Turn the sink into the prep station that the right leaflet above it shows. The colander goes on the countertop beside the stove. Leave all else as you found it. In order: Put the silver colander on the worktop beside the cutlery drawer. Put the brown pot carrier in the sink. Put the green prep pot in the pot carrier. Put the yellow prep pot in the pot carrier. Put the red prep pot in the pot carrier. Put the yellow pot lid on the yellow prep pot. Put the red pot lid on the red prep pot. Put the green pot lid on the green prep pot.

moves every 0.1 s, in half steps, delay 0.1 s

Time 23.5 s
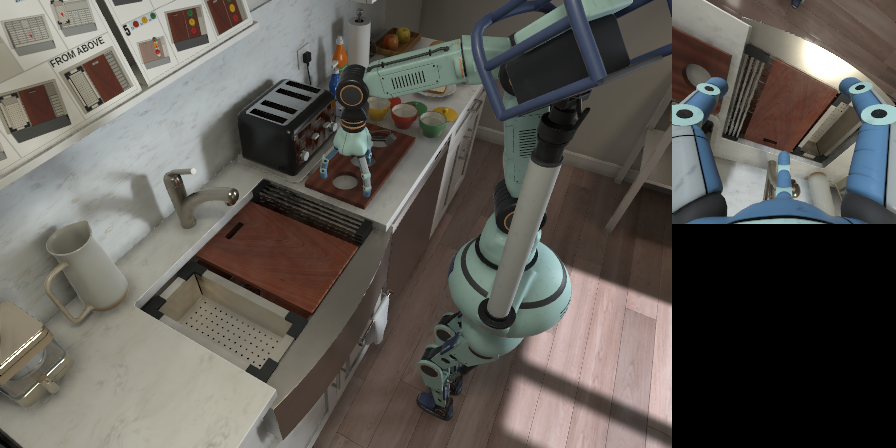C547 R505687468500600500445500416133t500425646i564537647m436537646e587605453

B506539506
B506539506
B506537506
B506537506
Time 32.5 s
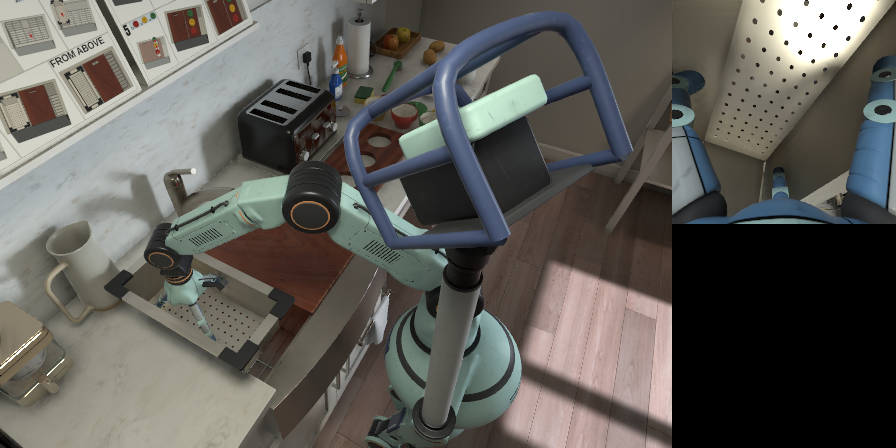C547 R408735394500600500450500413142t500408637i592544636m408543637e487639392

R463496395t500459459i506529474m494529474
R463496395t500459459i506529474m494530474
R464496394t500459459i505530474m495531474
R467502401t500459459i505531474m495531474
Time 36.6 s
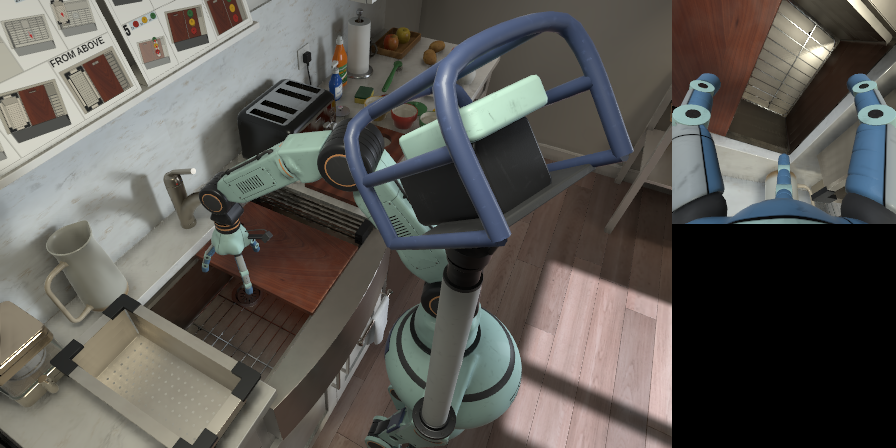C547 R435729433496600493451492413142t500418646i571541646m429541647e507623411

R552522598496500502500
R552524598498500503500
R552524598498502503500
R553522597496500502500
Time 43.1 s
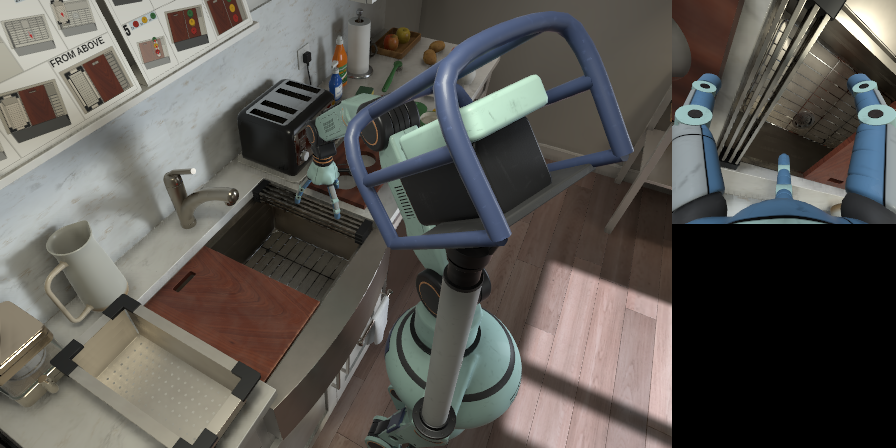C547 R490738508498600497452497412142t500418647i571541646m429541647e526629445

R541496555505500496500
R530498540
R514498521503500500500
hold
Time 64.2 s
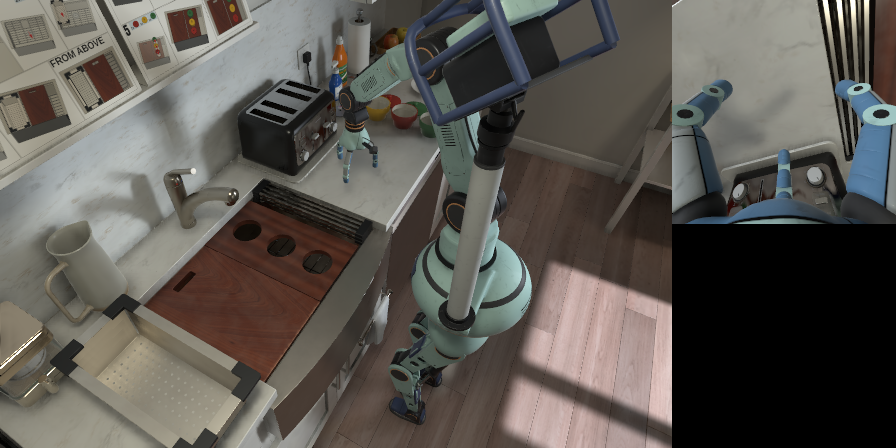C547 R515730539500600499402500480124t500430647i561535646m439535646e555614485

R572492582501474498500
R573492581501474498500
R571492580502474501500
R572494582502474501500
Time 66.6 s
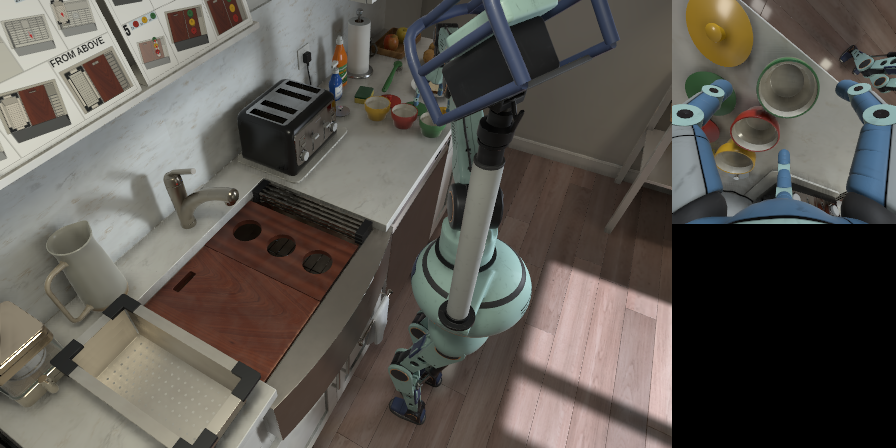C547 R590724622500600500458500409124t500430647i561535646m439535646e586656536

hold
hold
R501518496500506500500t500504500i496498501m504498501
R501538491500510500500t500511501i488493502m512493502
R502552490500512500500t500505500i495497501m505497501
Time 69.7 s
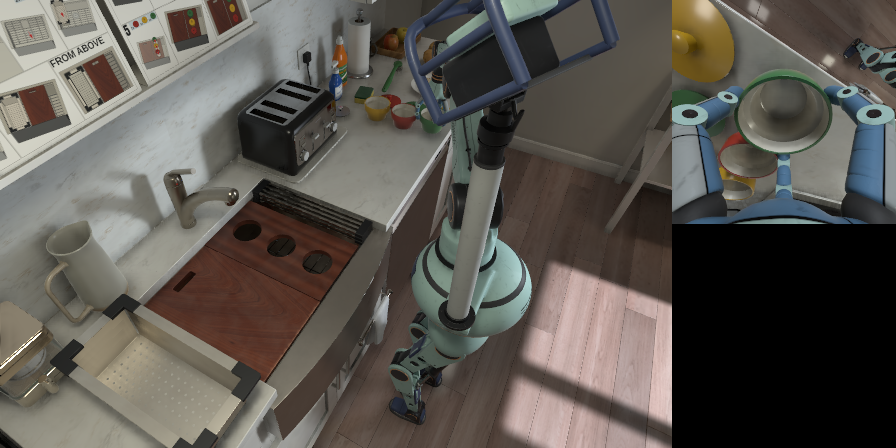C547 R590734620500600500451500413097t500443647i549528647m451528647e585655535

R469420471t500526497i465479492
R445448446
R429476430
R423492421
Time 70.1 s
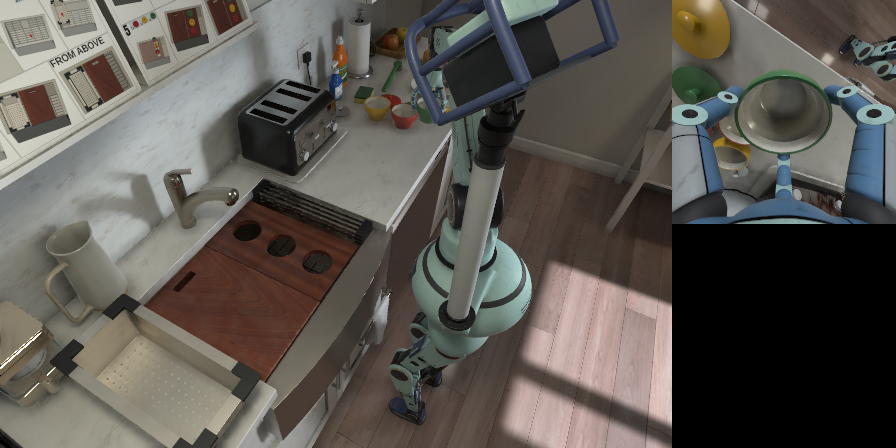C547 R580722610500600500451500413097t500443647i549527647m451528647e580640526

R422502420
R424504424
R424504424m535478492
R423506421
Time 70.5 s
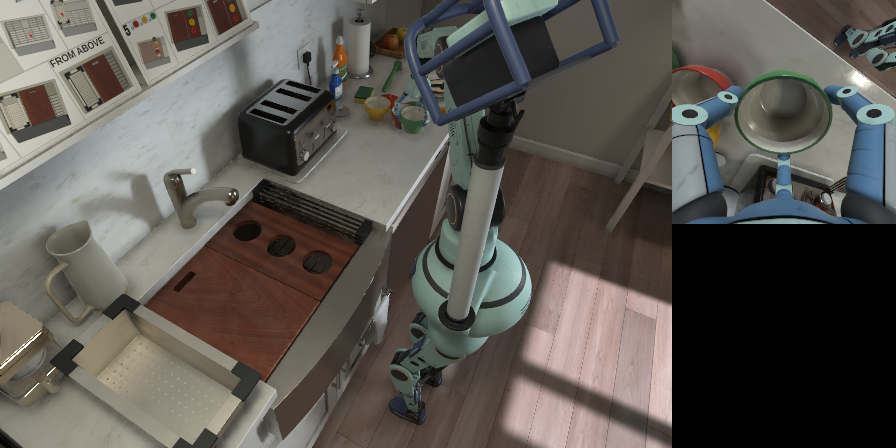C547 R563723594501600500451501413097t500443647i549527647m451528647e572628514

R423508421
R423510421
R422510423
R422510423
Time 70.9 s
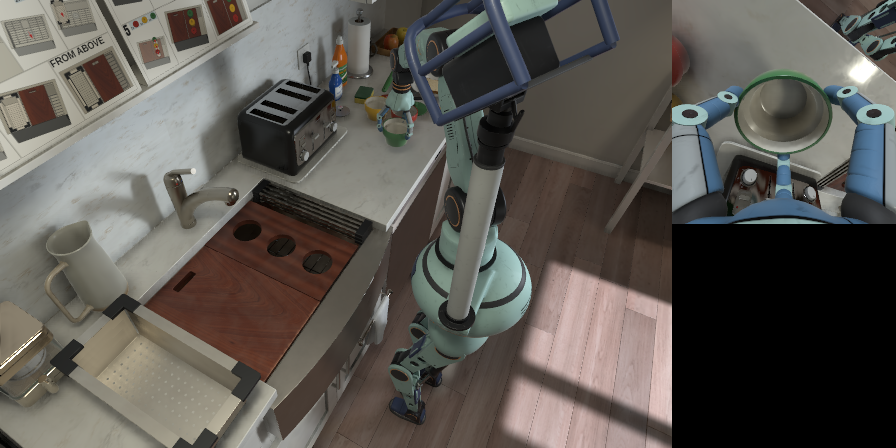C547 R546726577501600500451500413097t500443647i549527647m451528647e565621504

R425510423
R425512423
R424512424
R422510423
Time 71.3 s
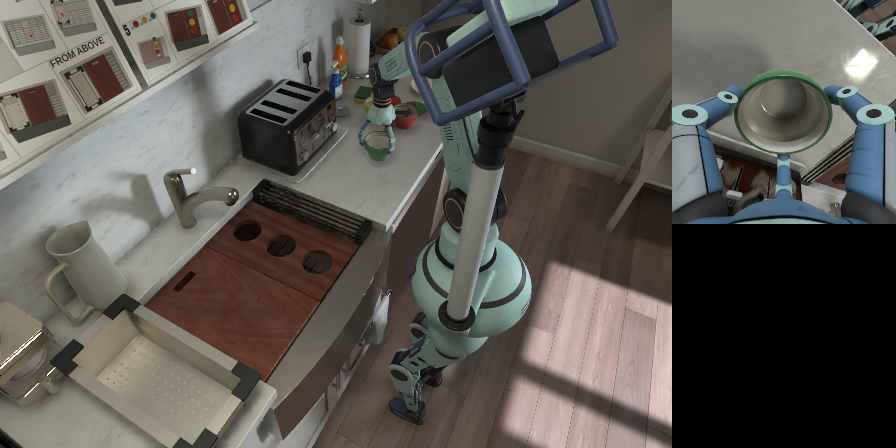C547 R530729560501600500451500413097t500443647i549527647m451528647e559618495

R424510424
R423510421
R425512423i466478492m535478492
R422512423
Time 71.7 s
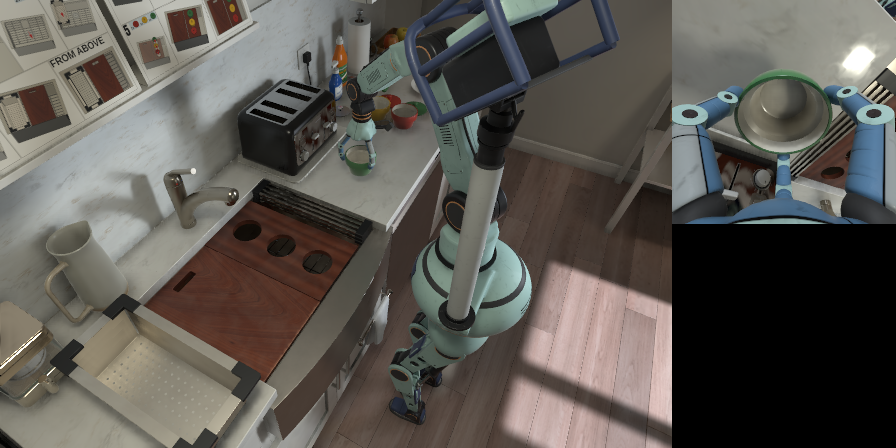C547 R513731543501600500451500413097t500443647i549527647m451528647e553616488

R424512424
R424510424500500500500
R424510424
R424512424
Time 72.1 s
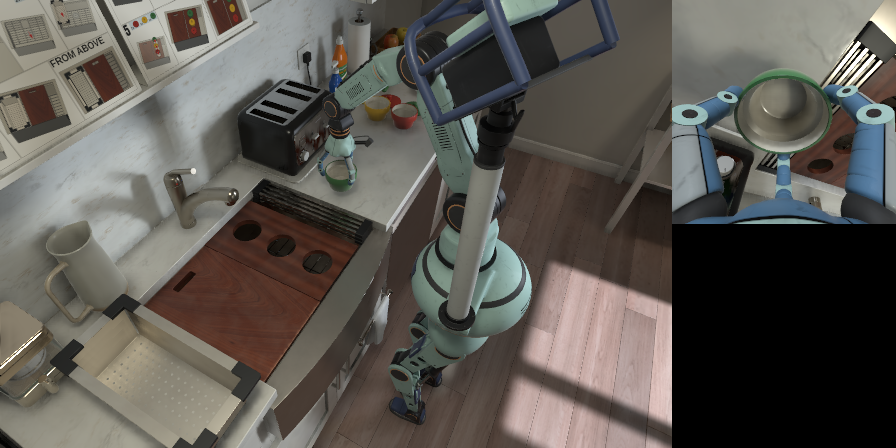C547 R496734527501600500451501413097t500443647i550527647m451528647e546617483

R420512426
R416512431
R412512438m533477492
R406512446
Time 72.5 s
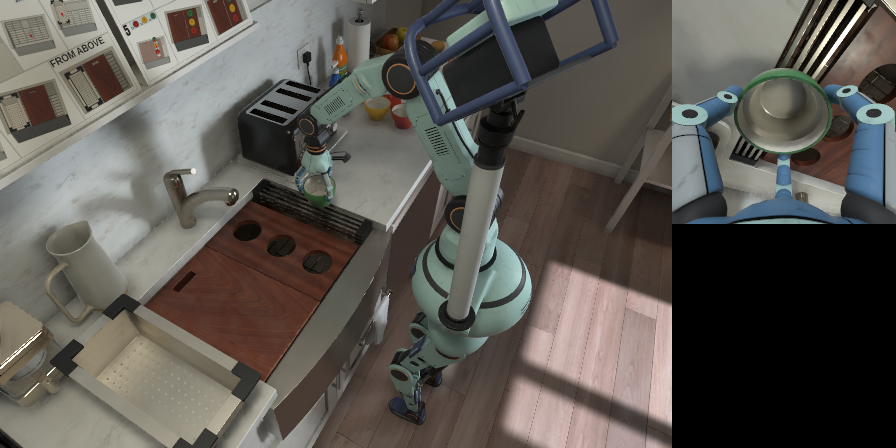C547 R478737512501600500451501413097t500443647i550527647m451527647e536621478

R402510455
R399510463
R396510473
R393508478
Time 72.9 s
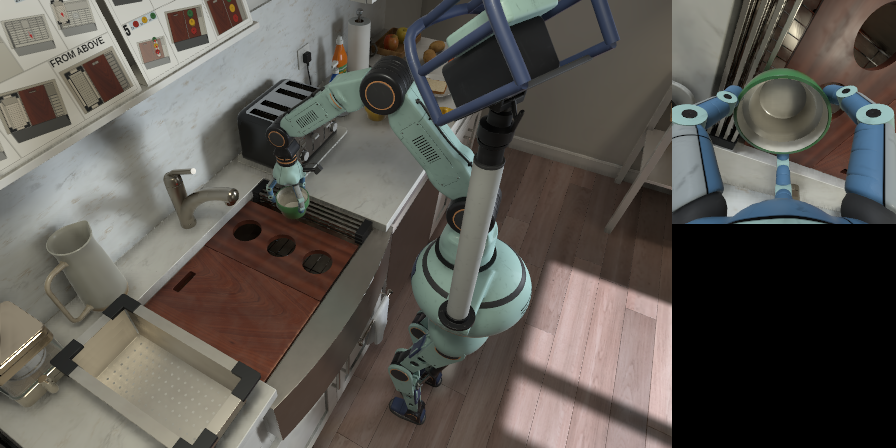C547 R456739503501600500451500413097t500442647i549527647m450527647e523630477

R392508483500500503500
R394508484
R398508485
R410508485
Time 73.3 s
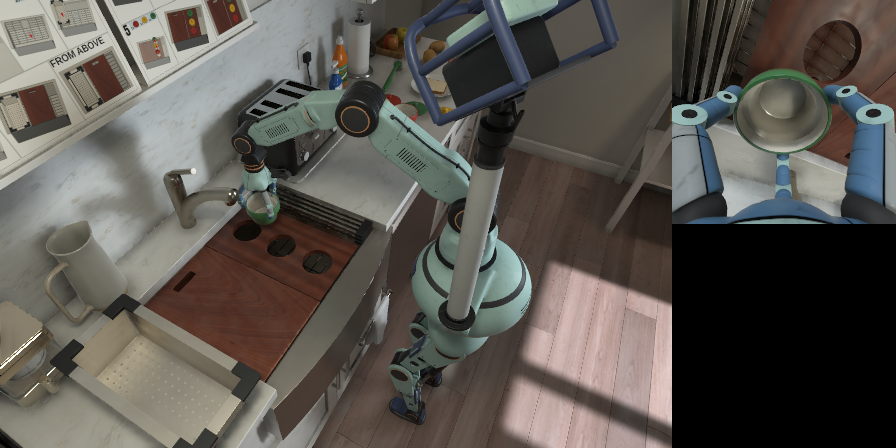C547 R433741500501600500451500413097t500442647i549527647m450527647e509646476

R429506489
R450504494
R473502496
R491500499
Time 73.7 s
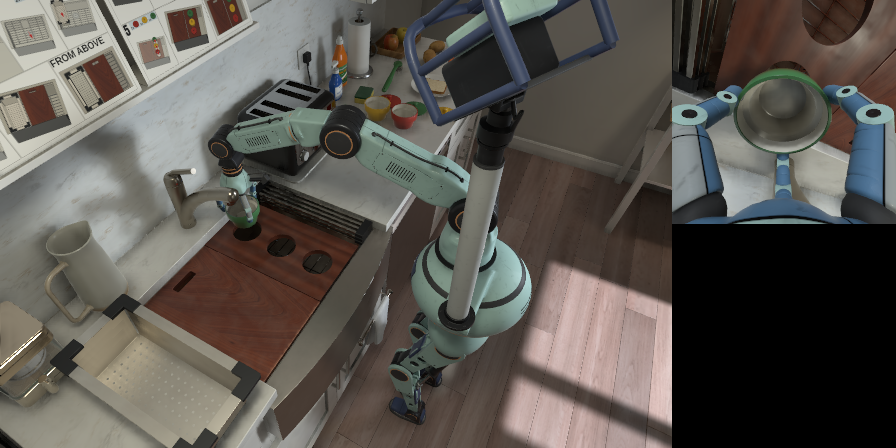C547 R422742498501600500451500413097t500442647i549527647m450527647e502658475

hold
hold
hold
R504522498
R506546495t500528497i467478492
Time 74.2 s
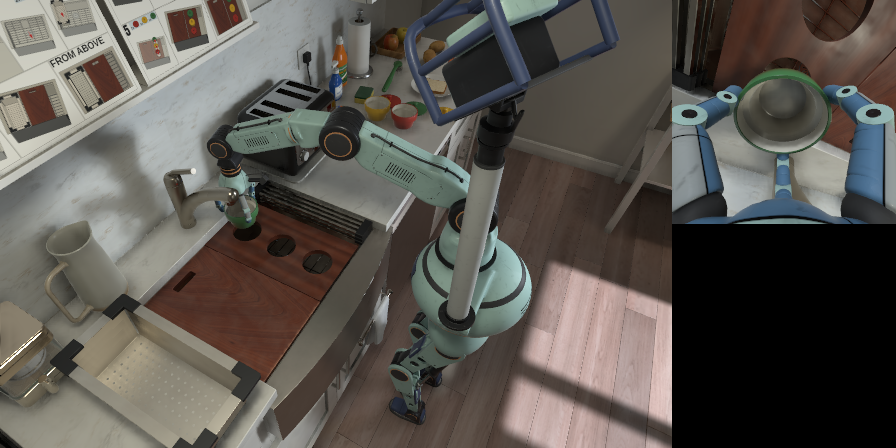C547 R422742498500600500451500413097t500442647i549527647m450527647e502658475

R505558493
R502560497
R503556500
R503548500
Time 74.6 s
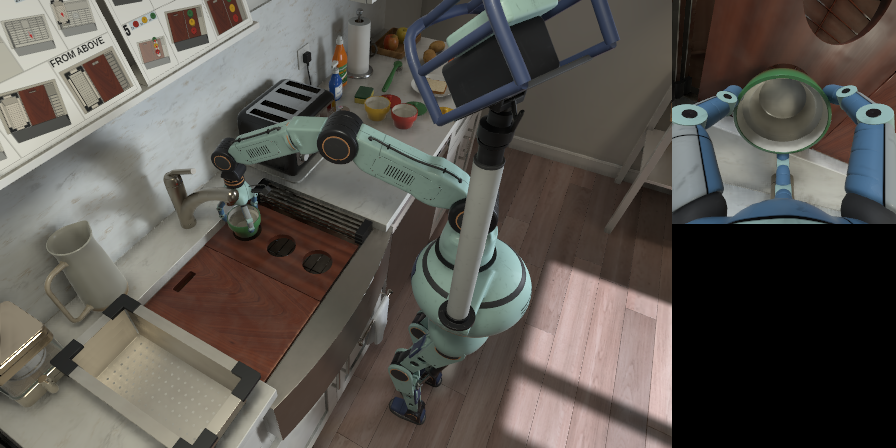C547 R422755497500600500451500413097t500442647i549526647m450527647e500663475

R500536500
R500528500
R500516500
hold
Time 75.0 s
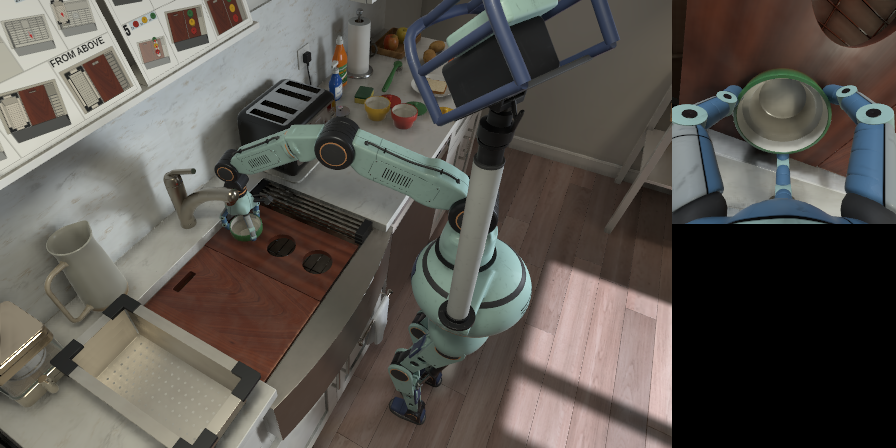C547 R422762497500600500451500413097t500442647i549526647m451527647e499666476

hold
Rt500514500i483488499m517488499
R500504500t500501500i500500501m500500501
Rt500498500i502501500m498501500
R500502500t500496500i503502500m497502500
R500500500t500490500i508505500m492505500
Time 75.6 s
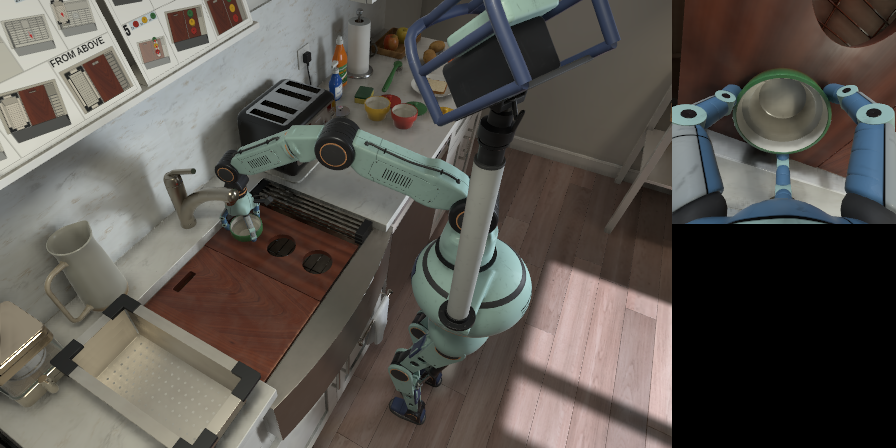C547 R422762497500600500451500413102t500440647i551527647m448528647e499666476

R500494500t500488499i511508499m489508499
R500472500t500493499i508506499m492506499
R500448500i503504499m497503499
R500424500t500501500i500501500m500501500
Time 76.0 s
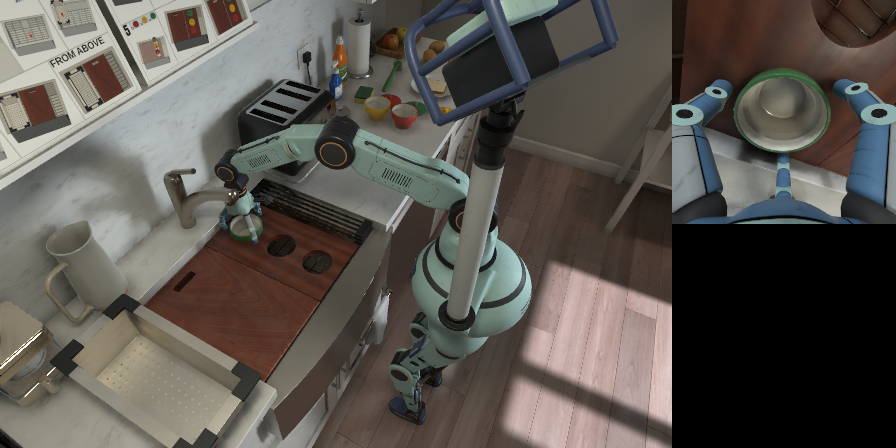C547 R422758497500600500451500413124t500429646i561534647m439534647e500663475

R504410501
R528412505
R556424510
R583452514500502500500
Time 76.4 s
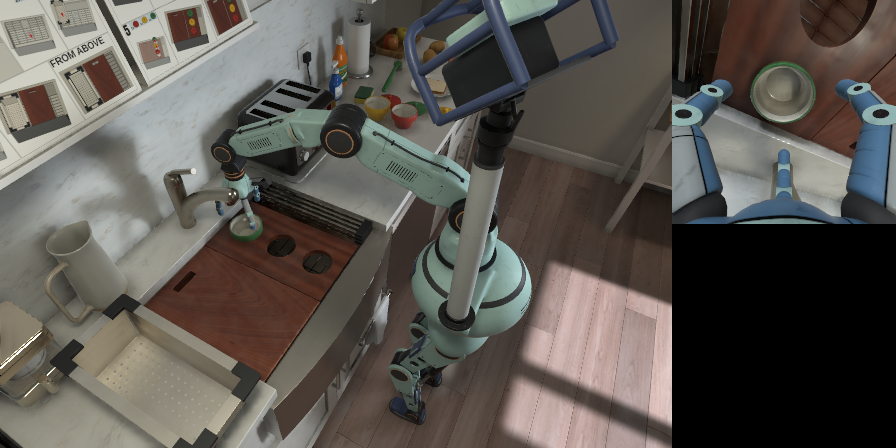C547 R426740497499600500451500413124t500430646i561535647m439535647e508648475

R599478516500504497500
R605490518
R607492519
R609490523500502500500
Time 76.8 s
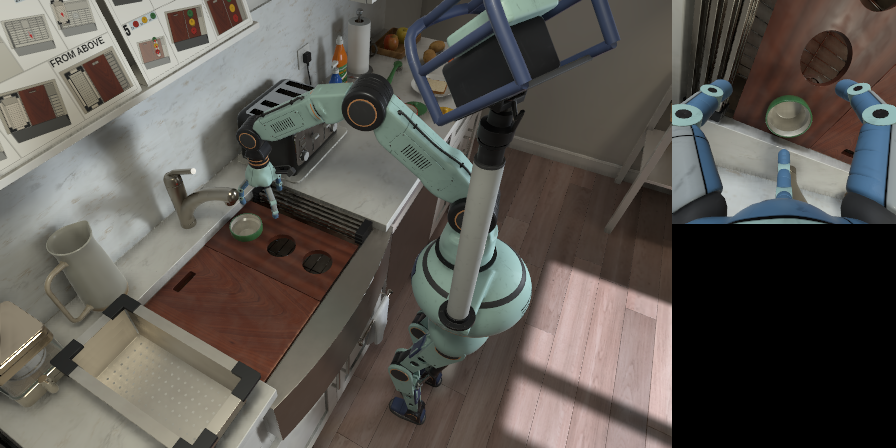C547 R448735501500600500449500414124t500430646i561535647m439535647e522631475

R605490528
R601490534500502497500
R597490544500504497500
R591490555
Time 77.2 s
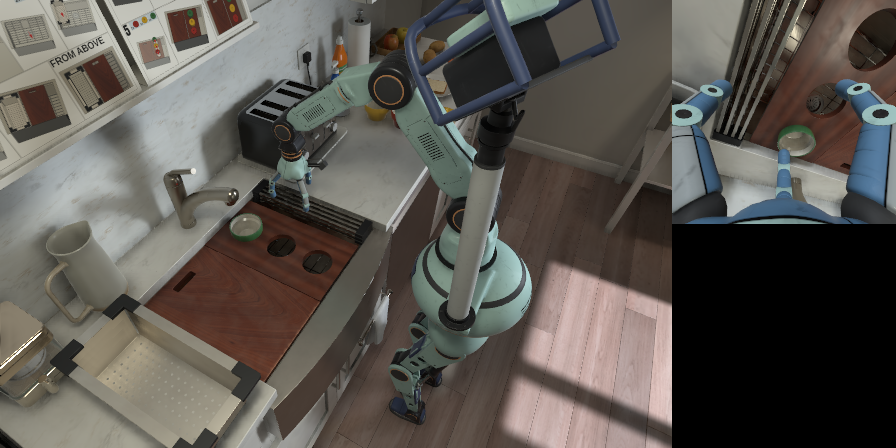C547 R470733507499600500448500415124t500430646i561535647m439535647e536621477

R587490564
R580490571500502497500
R575488577
R570488581501502498500
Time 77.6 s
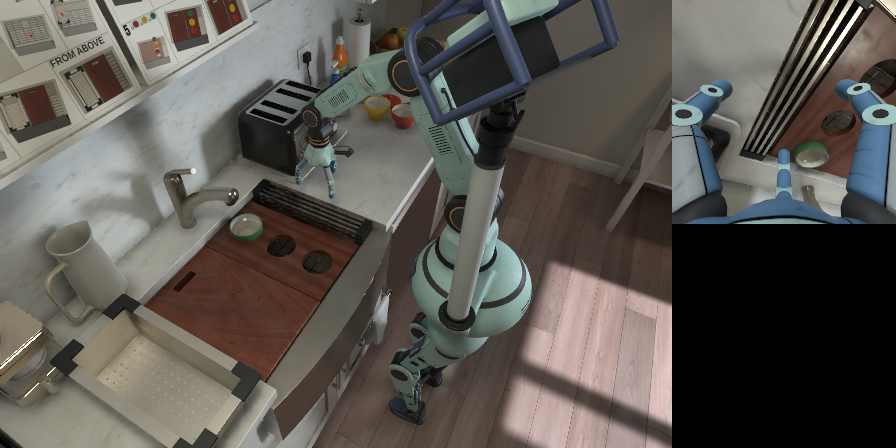C547 R489731522499600500446499416124t500430646i561535647m439535647e545617481

R567488582501502498500
R568488584501502498500
R566488583501504498500
R567490582
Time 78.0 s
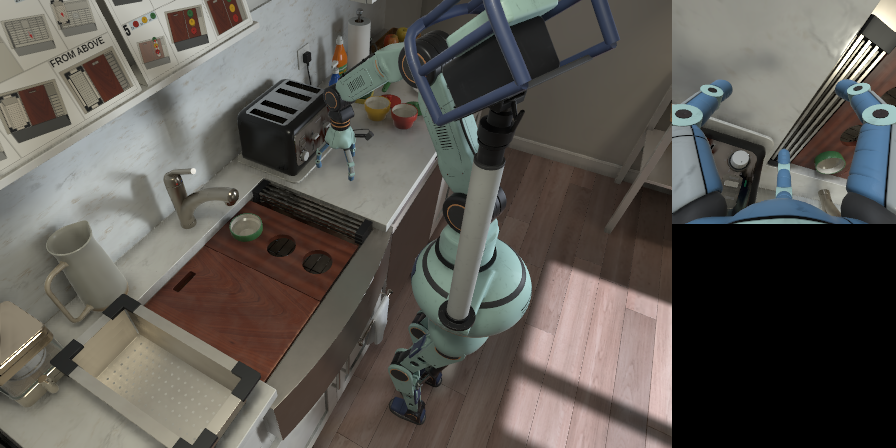C547 R504729540500600500445500416124t500430646i561535647m439535647e551617487

R566490583
R569490583500502500500
R567490582
R563490577501502498500
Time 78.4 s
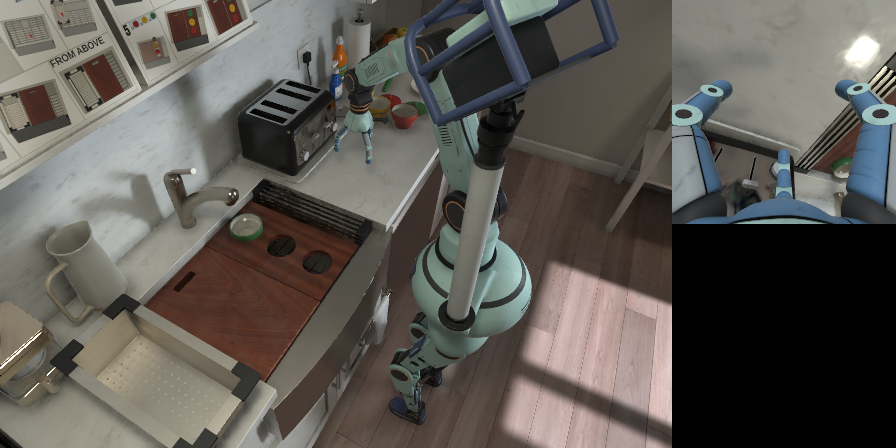C547 R519726558499600499444499417124t500430646i561535647m439535647e556619495

R558490570
R544492556503502500500
R533496540
R518498520
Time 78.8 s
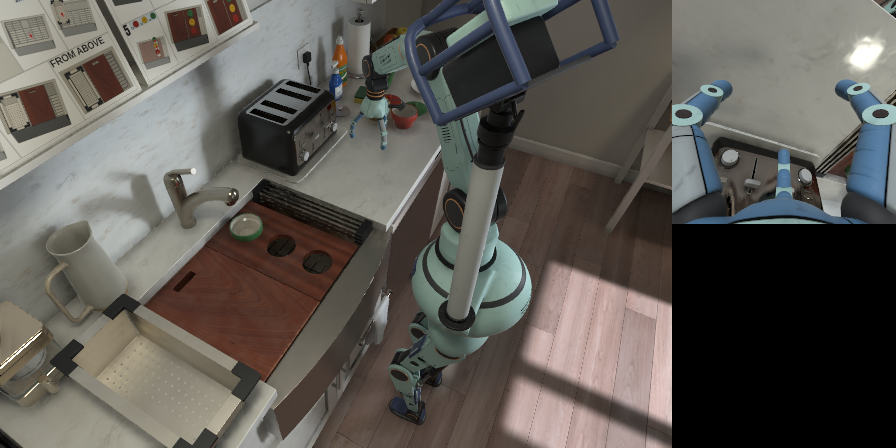C547 R530724571500600500443500418124t500430646i561535647m439535647e560621501

hold
hold
R498500499
hold
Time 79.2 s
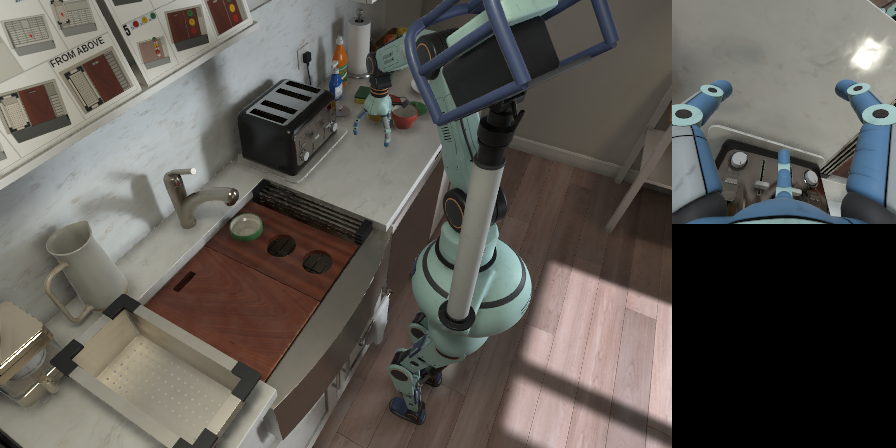C547 R532724573500600500443500418124t500430646i561535647m439535647e560621502

hold
B500499500
B500496500
B501492500
B502488500
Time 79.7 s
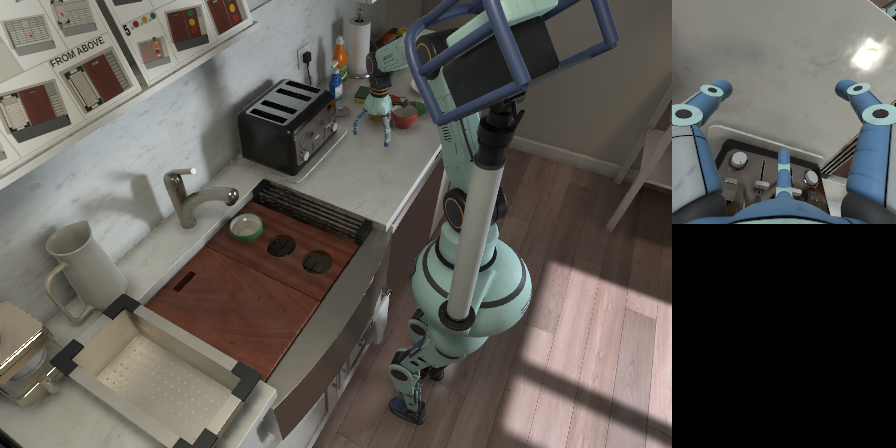C547 R532724573500600501443500418124t500430646i561535647m439535647e560621503

B502483500
B502479500
B502476501
B503473501
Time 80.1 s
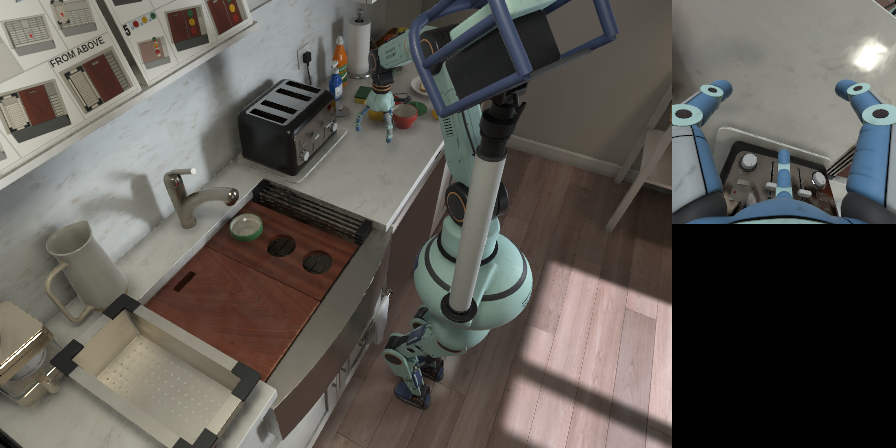C547 R535724581500600500443500418124t500430646i561535647m439535647e564621511

B503470500
B503467500
B504465500
B504463501
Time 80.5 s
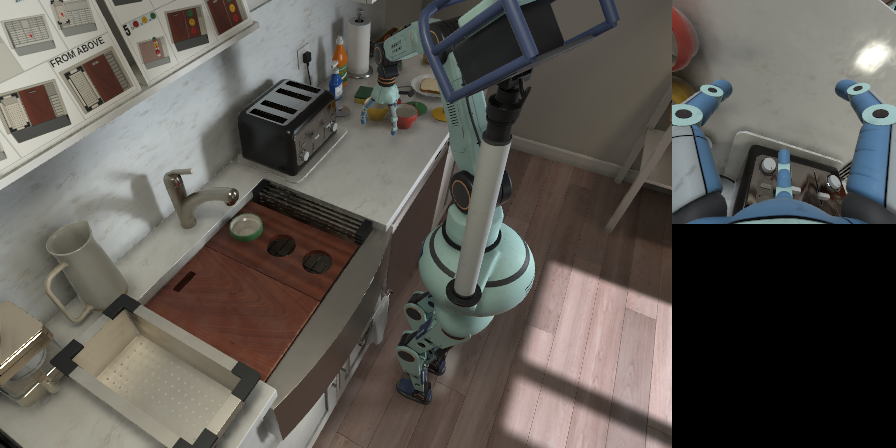C547 R540724593500600500443500418124t500430646i561535647m439535647e570621524

B504462501
B504462500
B504463500
B504463500
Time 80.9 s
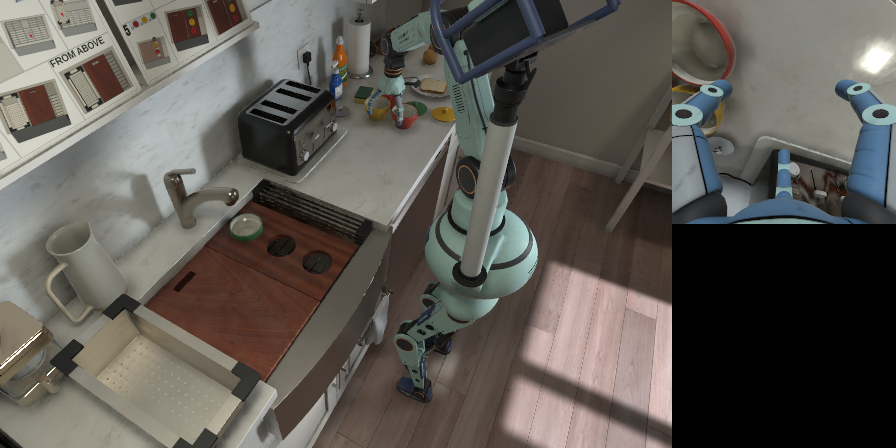C547 R547724608500600500443500418124t500430646i561535647m439535647e576621539

B504463501
B503465501
B503466500
B503469500
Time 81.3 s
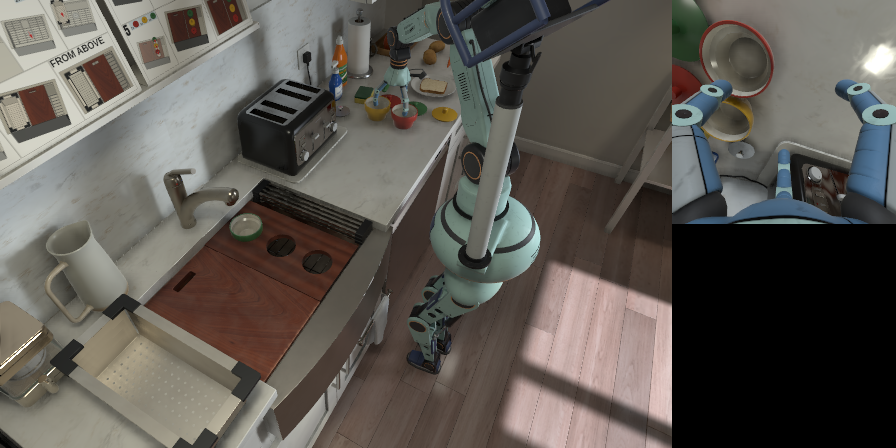C547 R553724623500600500443500418124t500430646i561535647m439535647e582621553

B503472500
B503476500
B502479500
B502483501
